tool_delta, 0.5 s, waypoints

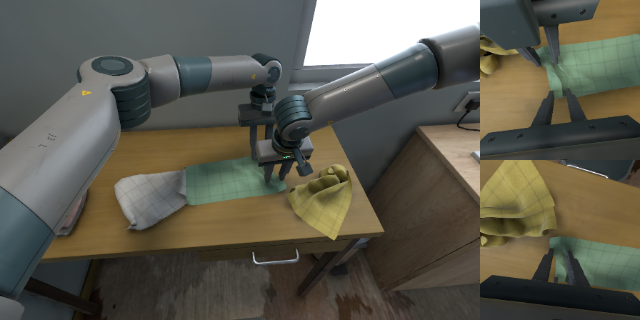R 100 550 413, -3 98 19, -98 1 -18, 33. L 63 546 499, 2 98 -18, -98 -2 -18, 30. Base. Head -5 49. Camera 1418, 0 76 66, 100 0 0

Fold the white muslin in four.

R504500516501500500497 L499499519500500500497 B500500500 E500500
